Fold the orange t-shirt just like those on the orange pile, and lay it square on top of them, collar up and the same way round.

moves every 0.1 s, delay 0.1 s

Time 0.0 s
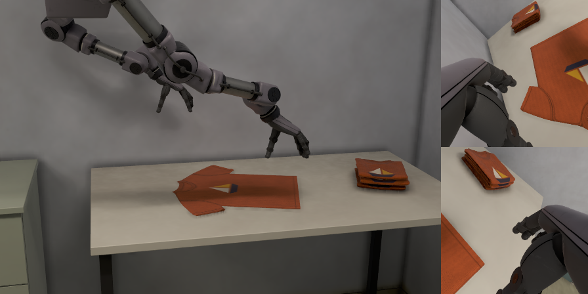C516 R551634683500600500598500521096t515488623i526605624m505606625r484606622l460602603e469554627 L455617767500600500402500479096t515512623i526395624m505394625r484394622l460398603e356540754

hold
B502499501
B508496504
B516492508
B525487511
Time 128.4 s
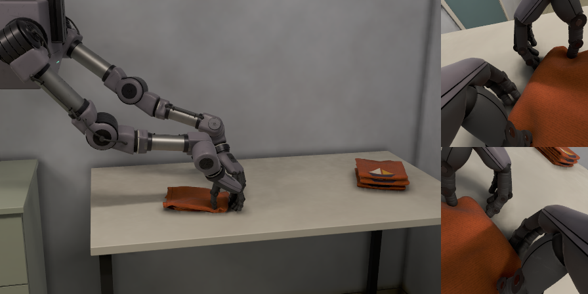C516 R501679683486598515589506546046t515516624i523577625m505577625r486577622l465578610e410610658 L503679711484598488421494561047t515485624i523423625m505423625r487423622l466422609e422594734

R498504499t500505500i500495500m500495500r500495500l501496500 L498503501t500495500i500505500m500505500r500505500l501505500
hold
R497504498t500505500i500495500m500496500r500495500l501496500 L497504502t500495500i499505500m500505500r500505500l501505500
Rt499505500i500495500m500496500r500495500l501496500 Li499505500m500505500r500505500l501505500
R498504498t499505500i500495500m500496500r500495500l501496500 L498503502t499495500i499506500m500505500r500505500l501505500
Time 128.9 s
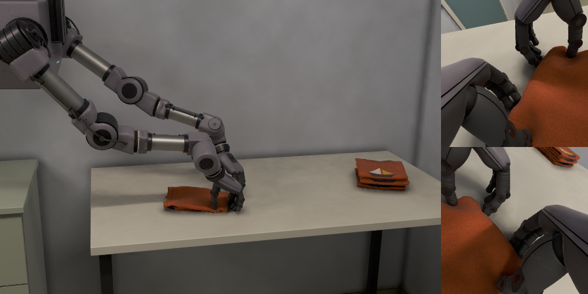C516 R501679682486598515589506546039t516517625i523572625m505572625r487573622l466574610e410610658 L503679712484598488421494561041t516483624i523427626m505428625r487427622l467428609e422594734

R498504498t499505500i499495500m500496500r500495500l501496500 L498503502t499495500i499506500m500505500r500505500l501505500
R498504498t499506500i499494500m500496501r500495500l501495500 L498503502t499494500i499506500m500505500r500505500l501505500
R498503497t499507500i499494500m500496501r500495500l501495500 L498503502i499506500m500505500r500505500l501505500
Rt499502499i499494499m500495500r500495500l501495500 L499503502t498494499i499507499m500505500r500505500l501505500
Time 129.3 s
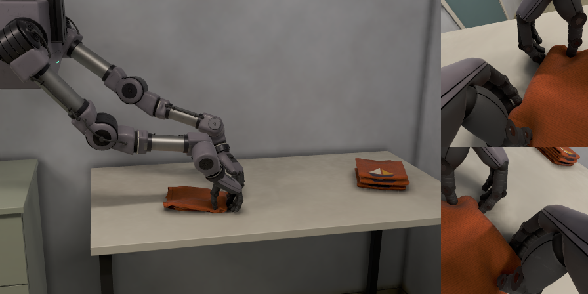C516 R501679682486598515589506546032t516519625i522566626m505567625r487567622l467569610e410610658 L503679712483598488421494561032t517481625i522434626m505434625r487433622l468434609e422594734

R498504497i499494499m500494499r500495500l501494500 L499503502t498498499i499507499m500505500r500505500l501505500
Ri499494500m500494500r500495500l501494500 L499503503i499507500m500505500r500505500l501505500
R498503497m500495500r500495500l501494500 Lt498499500m500505500r500505500l501505500
R498503497i500495500m500495500r500495500l501494500 L499503503i499506500m500505500r500505500l501505500
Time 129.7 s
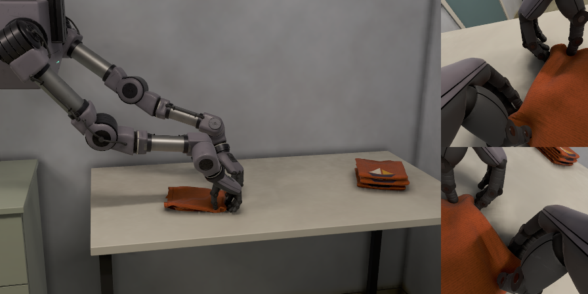C516 R501679681486598515589506546024t517521624i522560625m505561625r488560622l469562610e409611658 L503679713483598488421494561024t517479624i522440626m505440625r488439622l469440609e422593735

R498504497i499493500m500495500r500495500l501494500 Li499508499m500505500r500505500l501505500
Ri499492499m500495500r500495500l501494500 Li499509499m500506500r500505500l501506500
Ri499491499m500495500r500495500l501494500 Li499508499m500506500r500506500l501506500
Ri499491498m500494500r500495500l501494500 Li499507498m500506499r501506500l501505500
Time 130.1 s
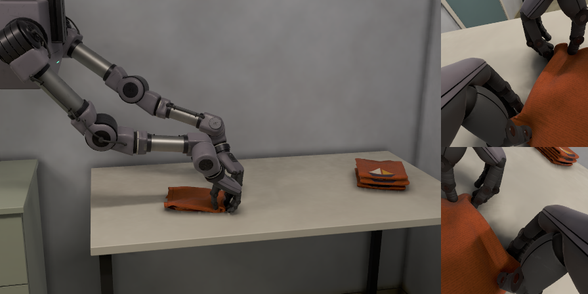C516 R501679681486598516589506546019t517521624i521555627m505555626r489554622l470555610e409611657 L503679713483598487421494561019t517479625i521446626m505445626r489445622l471446610e423593735

Rm500494500r500495500 L497504502m500507499r501506500
Rm500494499r500495500 Lt499485498i499507498m500504498
Rt499514498i499493497m500498498 Lt500472493i499511495m500506496
Rt500526494i499488495m500495497 Lt502463488i499516492m500509495
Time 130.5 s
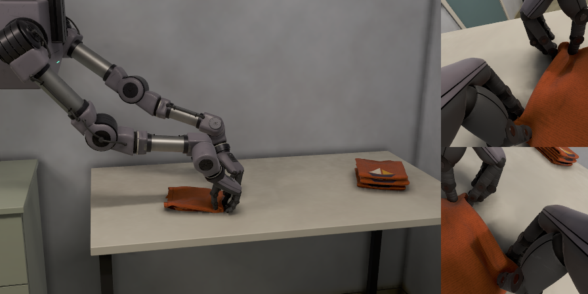C516 R501679681486598516589506546013t517521624i521549625m505548626r489549622l472549610e409611657 L503679713483598487421495561011t517478625i520453624m505451626r489452622l472451610e422593735

Rt501536489i499483492m500493496 Lt502468488
R499504498m500492496
Rt502532488m500492496 Lt502470488m500510495
Rt502532488m500491496 Lt502470488
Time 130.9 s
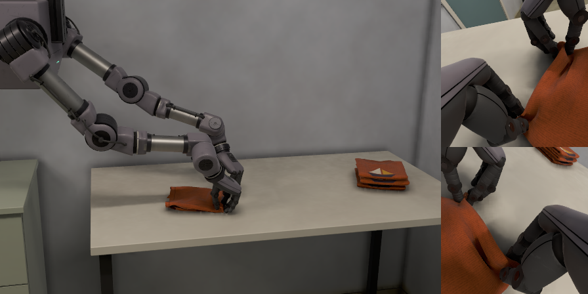C516 R501679681486598515589506546004t517528624i520547625m505547625r489547622l472549610e409611657 L503679713483598487421495561002t517469624i520453625m505452625r489453622l472451610e422593735

hold
R498500498t502532488e499497499 L498499501t502469488e499496501
R498493498e499489499 L497492501e499489501
R499484498e499482499 L498483501e498484500
R500475499e498480500 L500476501t502470487e493488499
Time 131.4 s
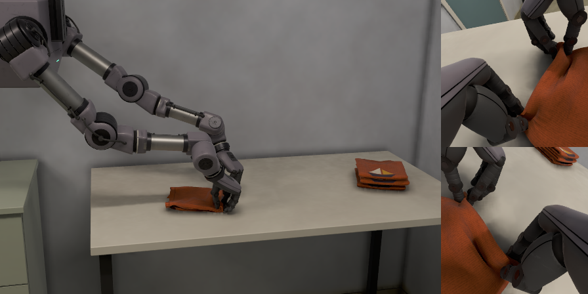C516 R501678681486598515589506546003t517530624i521549625m505547626r489547622l472549610e409609657 L503677713483598487421494561001t517468624i521452625m505452626r489453622l472451610e422591735

R500473499e498480500 L501473501e492489499
R500477500e499480500 L499477500e496484499
R500480499e500479500 L499479500e499480500
R501479500e501478500 L500479500e501477500
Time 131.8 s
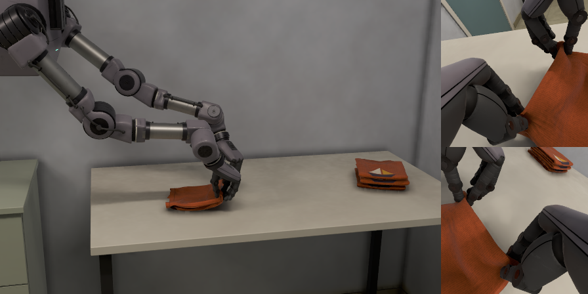C516 R500667681486598515589506546003t517530624i521549625m505547626r489547622l472549610e409600657 L503667713484598487421495561001t517467624i521451625m505452626r489453622l472451610e420585735

R500482499e501478499 L501482501e504473501
R500489500e502480499 L500489501e510470502
hold
hold
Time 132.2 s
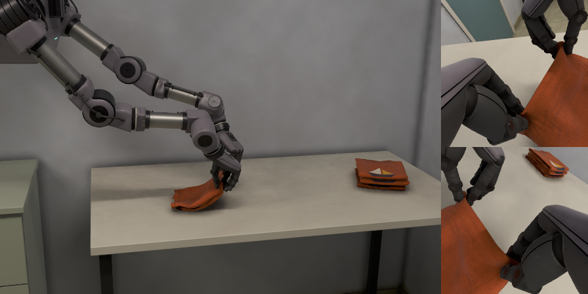C516 R500660681486598515589506546003t517530624i521549625m505547626r489547622l472549610e409591657 L503660713484598487421495561001t517467624i521451625m505452626r489453622l472451610e422574735

hold
hold
L501499500
hold
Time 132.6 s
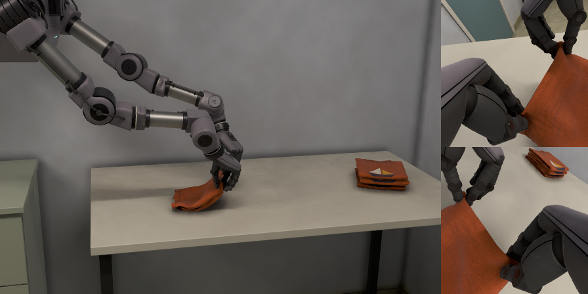C516 R501660681486598515589506546003t517530624i521549625m505547626r489547622l472549610e409591657 L503660713484598487421495561001t517467624i521451625m505452626r489453622l472451610e422573735

hold
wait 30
R500497499 L500497500e500497500
R500490499e500491500 L500491500e500491500
R500482500e499484500 L500482500e498486500
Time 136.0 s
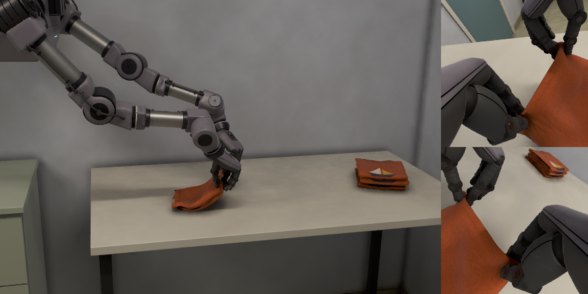C516 R500659681486598515589506546003t517530624i521549625m505547626r489547622l472549610e409590657 L503659713483598487421495561001t517467624i521451625m505452626r489453622l472451610e422573735

R501475500e499480500 L500475501e494487499
R500473500e499479500 L500473501e492488499
R500476499e499479500 L500477500e497483499
R500480500e500479500 L500479500e500480500
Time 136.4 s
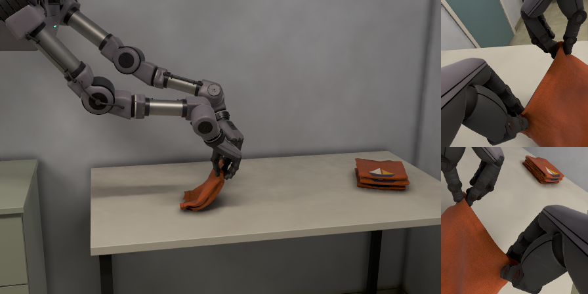C516 R501649681486598515589505546003t517530624i521549625m505547626r489547622l472549610e409583657 L503649713484598487421495561001t517467624i521451625m505452626r489453622l472451610e420568735

R500480500e500479500 L500479500e500479500
R500479500e500478500 L500479500e500478500
R500480499e500478499 L500480500e502476501
R500486499e502478499 L500486501e509468502
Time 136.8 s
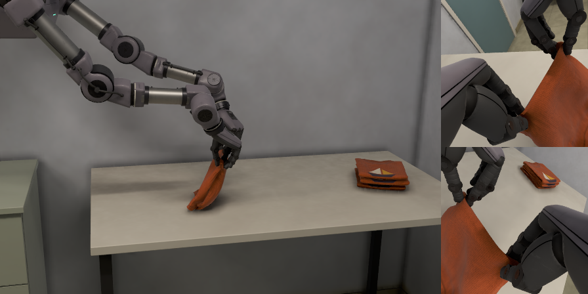C516 R501640681486598515589506546003t517530624i521549625m505547626r489547622l472549610e409574657 L503640713484598487421495561001t517467624i521451625m505452626r489453622l472451610e420559735

R500493500 L500493501e508478502
L500498501e503492501
hold
hold
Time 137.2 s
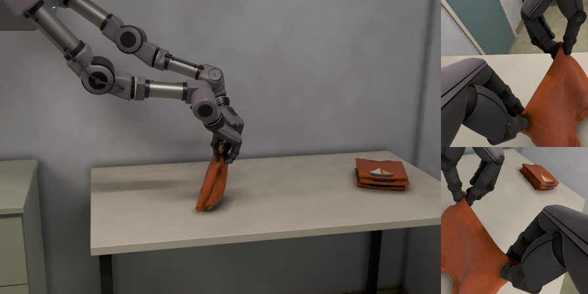C516 R501638681486598515589506546003t517530624i521549625m505547626r489547622l472549610e409568657 L502637713484598487421495561001t517467624i521451625m505452626r489453622l472451610e422550735

hold
hold
hold
R502497500500499499500 L502496500500499499500
R504493501 L503493501
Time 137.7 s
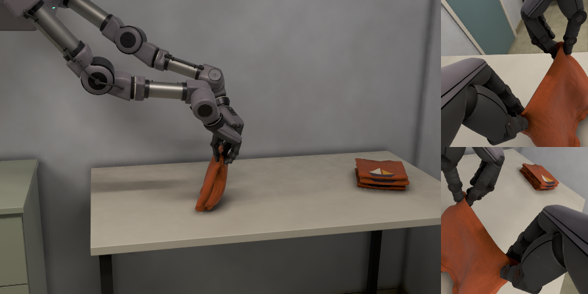C516 R501637681486598515589506546003t517530624i521549625m505547626r489547622l472549610e409568657 L503637713484598487421495561001t517467624i521451625m505452626r489453622l472451610e422551735

R506491501500498498500 L503491502499499498500
R508489502500498498500 L504488502499499498500
R508488501501498498500 L504487502500499498500
R508488501501498498500 L505487502500499497500
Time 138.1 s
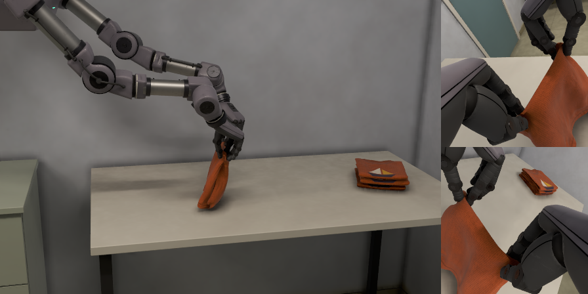C516 R503634681488598515588503548003t517530624i521549625m505547626r489547622l472549610e410567657 L504633714486598486420497560001t517467624i521451625m505452626r489453622l472451610e418556735

R509487501500497497500 L505487502499498497500
R509486503500497497500 L506486502499498497500
R509485503501497497500 L507485502499498497500
R510484502501497497500 L507484502499498497500
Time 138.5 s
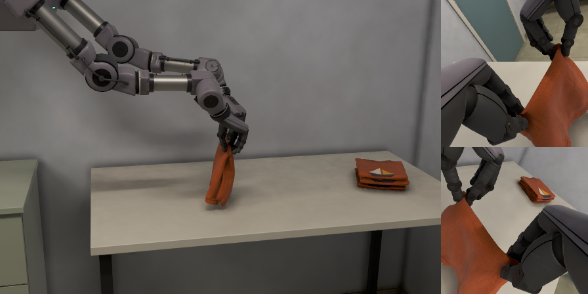C516 R507629682491598515586500551003t517530624i521549625m505547626r489547622l472549610e412566657 L506628714491598485419501558001t517467624i521451625m505452626r489453622l472451610e415559734

R510485502500498497500 L508484503500498497500
R511484502500498497500 L509484503500498497500
R511484503501498497500 L509484502499499497500
R511484502501498497500 L509485502499499497500
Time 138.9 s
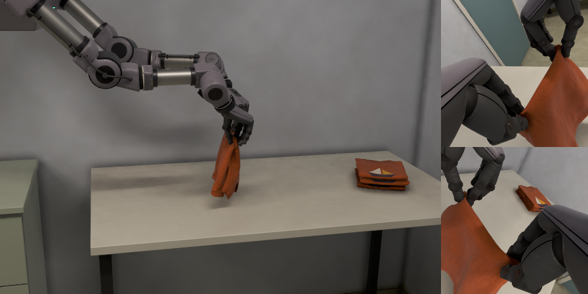C516 R511622683495599516584496554003t517530624i521549625m505547626r489547622l472549610e415564657 L510621716496599484417505555001t517467624i521451625m505452626r489453622l472451610e415560734

R510485502501498497500 L509484503500498497500
R510485502500498497500 L509485503500498497500
R510485502500498497500 L509486502500499497500
R510485502501498497500 L510486502500499497500
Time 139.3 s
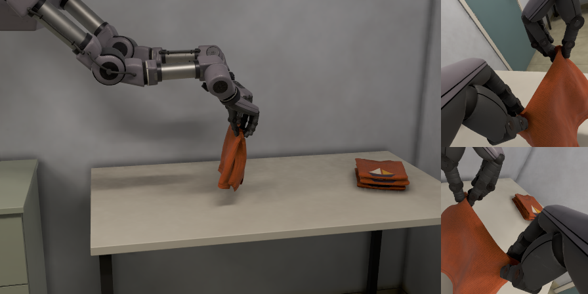C516 R516616684499599516582491556003t517530624i521549625m505548626r489547622l472549610e418561657 L514615716500599484416509554001t517467624i521451625m505452626r489453622l472451610e415559734

R509486502501498497500 L509487502500498497500
R509487502500499497500 L508489502499498498500
R508488502500499498500 L508489502499499498500
R507489502501499498500 L508490503500499498500
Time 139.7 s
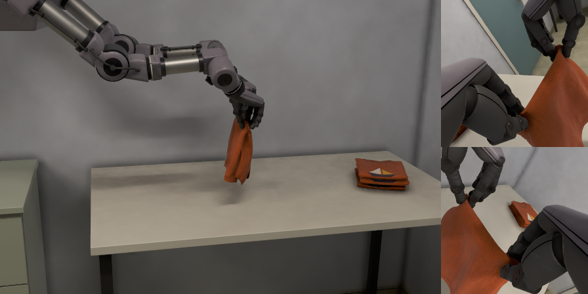C516 R520610685503598517580487558003t517530624i521549625m505548626r489547622l472549610e420558657 L518609717504598483415513552001t517467624i521451625m505452626r489453622l472451610e417558734

R507489501501499498500 L507491502500499498500
R506492501500499498500 L506493501500499498500
R503495501500499499500 L504496501
R501498500
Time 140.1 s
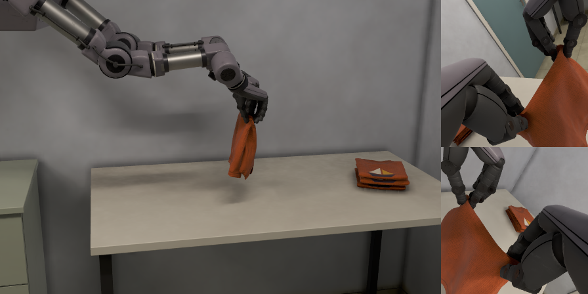C516 R523605686506598518579485559003t517531624i521549625m505548626r489547622l472549610e422556657 L521605718508598483415515550001t516467624i521451625m505452626r489453622l472451610e418556735

hold
hold
hold
hold
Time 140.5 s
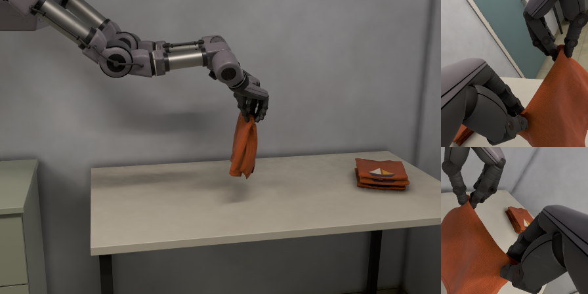C516 R523605686506598518579484560003t517531624i521549625m505548626r489547622l472549610e423556657 L521605718508598483415516550001t516467624i521451625m505452626r489453622l472451610e418556735

hold
hold
hold
hold
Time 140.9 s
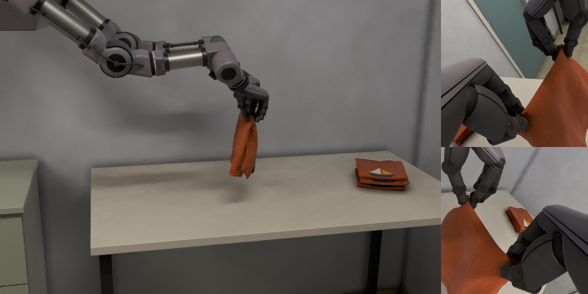C516 R523605686506598518579484560003t517531624i521549625m505548626r489547622l472549610e423556657 L521605718508598483415516550001t516467624i521451625m505452626r489453622l472451610e418556735

hold
hold
hold
hold
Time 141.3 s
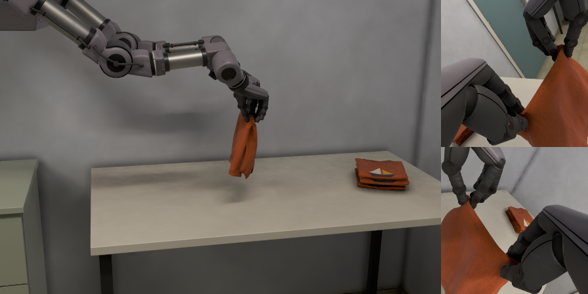C516 R523605686506598518579484560003t517531624i521549625m505548626r489547622l472549610e423556657 L521605718508598483415516550001t516467624i521451625m505452626r489453622l472451610e418556735

hold
hold
hold
hold
hold
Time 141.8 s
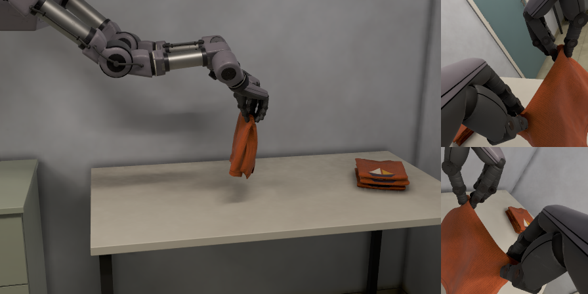C516 R523605686506598518579484560003t517531624i521549625m505548626r489547622l472549610e423556657 L521605718508598483415516550001t516467624i521451625m505452626r489453622l472451610e418556735

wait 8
B501499501
B502497502
B504494505
B506490508
B509486511
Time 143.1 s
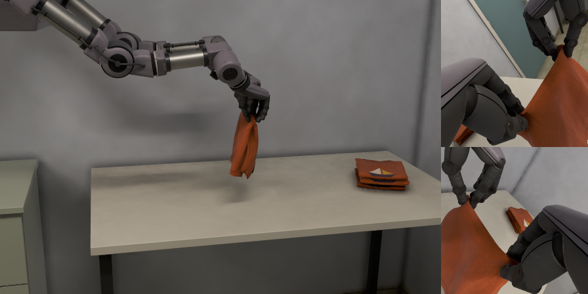C516 R524605686506598518578485560003t517531624i521549625m505548626r489547622l472549610e424556656 L522605718508598483415516549001t516467624i521451625m505452626r489453622l472451610e419556734

B511483513
B514480515
B516477518
B518473521
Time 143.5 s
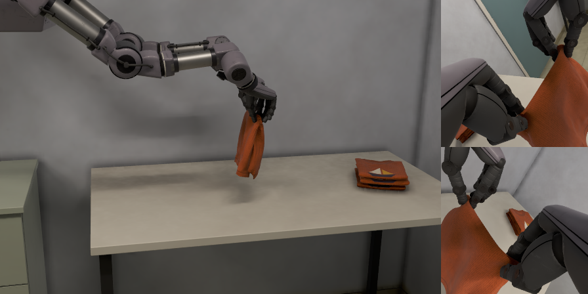C516 R530605686505598518576485564003t517531624i521549625m505548626r489547622l472549610e430556653 L526605718509598483413516546001t516467624i521451625m505452626r489453622l472451610e422556730

B520471523
B522468525
B524465527
B526462530
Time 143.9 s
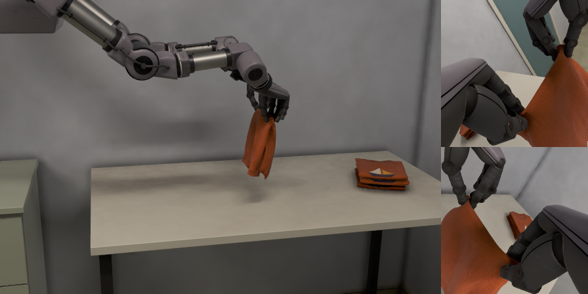C516 R540605687504598518571484569002t518531624i521549625m505548626r489547622l472549610e442556647 L534605718510598484410516540001t516467624i521451625m505452626r489453622l472451610e429556724

B528459532
B530457534
B532454536
B534452538
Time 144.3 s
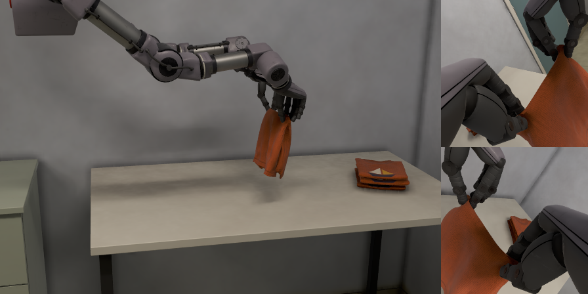C516 R553605689502598519564485575002t518531624i521549625m505548626r489547622l472549610e458556640 L544605720511598485406516531001t516467624i521451625m505452626r489453622l472451610e438556715

B535450539
B536449540
B538447542
B540444545
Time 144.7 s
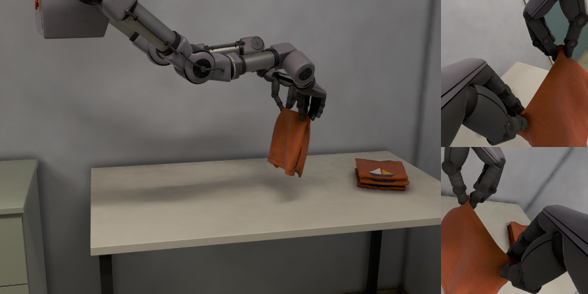C516 R568605693500598519555485582002t518531624i521549625m505547626r489547622l472549610e480556633 L556605722513598486403516520001t516467624i521451625m505452626r489453622l472451610e451556706

B541442546
B542441547
B542441547
B543440548
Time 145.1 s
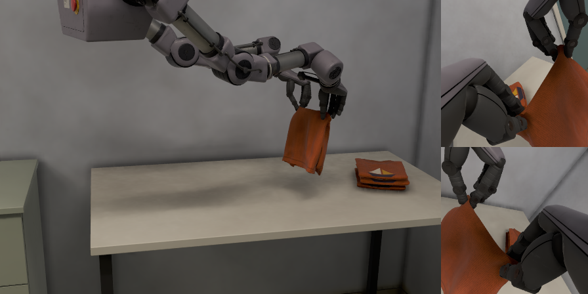C516 R586605700497598518543485589002t518531624i521549625m505547626r489547622l472549610e506556629 L570605728515598488401516506001t515467624i521451625m505452626r489453622l472451610e468556697

B545438549
B545437550
B544438549
B545437551
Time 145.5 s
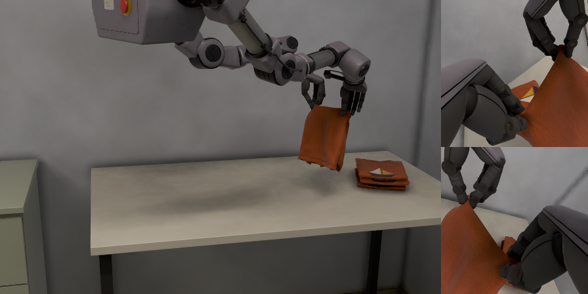C516 R603605710494598518530485594002t518531624i521549625m505547626r489547622l472549610e534556628 L583605735517598491402516492001t515467624i521451625m505452626r489453622l472451610e487556690

B546436551
B546436551
B545437550
B545437550
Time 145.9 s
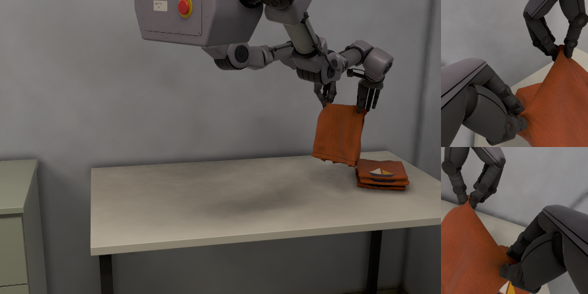C516 R619605723492598517515485598002t519531624i521549625m505547626r489547622l472549610e563556632 L595605745518598493404516477000t515467624i521451625m505452626r489453622l472451610e507556686

B545437549
B545438549
B544439548
B542442547
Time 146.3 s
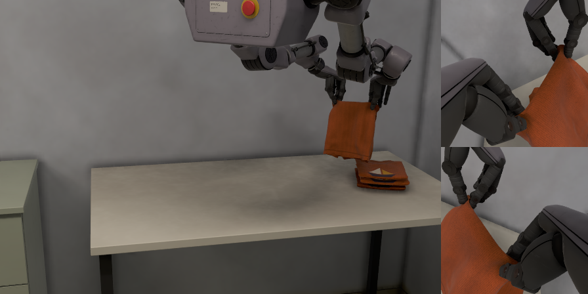C516 R633605738490598515501485599002t519531624i521549625m505547626r489547622l472549610e591556640 L607605756519598496408516463000t515467624i521451625m505452626r489453622l472451610e527556685

B541442547
B540444545
B539445544
B538446542
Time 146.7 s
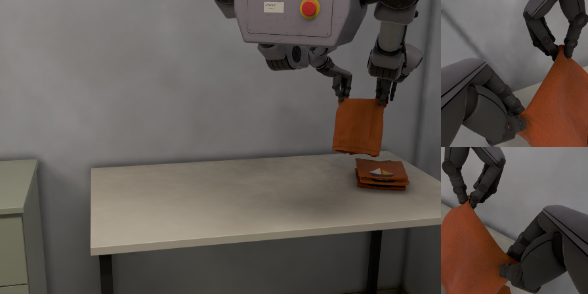C516 R643605753487598514487485598002t519531624i521549625m505547626r489547622l472549610e616556651 L615605768519598498414516451000t515467624i521451625m505452626r489453622l472451610e546556686

B537447541
B535450539
B534451539
B532455536
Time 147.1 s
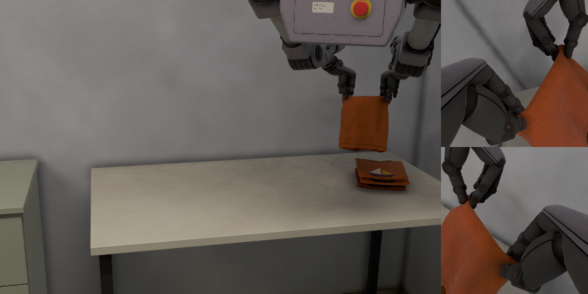C516 R651605768486598512476485596002t519531624i521549625m505547626r489547622l472549610e636556663 L621605779519598501421516441000t515467624i521451625m505452626r489453622l472451610e563556690

B530457534
B528460532
B526462530
B524465528
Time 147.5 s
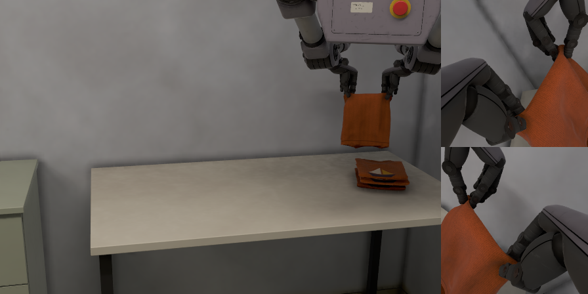C516 R656605781485598511466485593002t519531624i521549625m505547626r489547622l472549610e652556675 L625605789519598503427516434000t514467624i521451625m505452626r489453622l472451610e576556695

B523467526
B520470523
B518473521
B516476518
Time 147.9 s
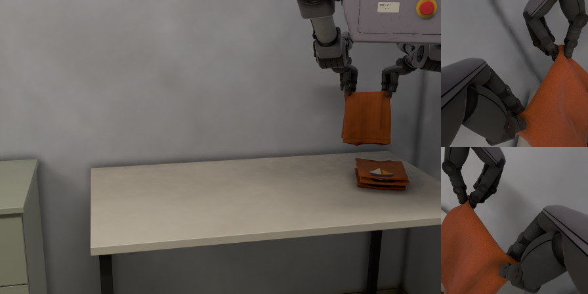C516 R659605791484598510459484590002t519531624i521549625m505547625r489547622l472549610e663556686 L627605796519598504432516428000t514467624i521451625m505451626r489453622l472451610e586556699

B514480515
B511484513
B509487511
B506490508
